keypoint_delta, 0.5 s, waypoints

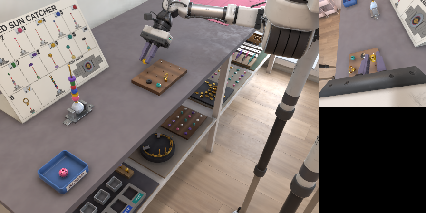R -40 611 990, -43 67 -60, -81 1 59, 18. Camera 696, 2 65 76, 100 -3 0

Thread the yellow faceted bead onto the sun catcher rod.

R435431432484500512514500490
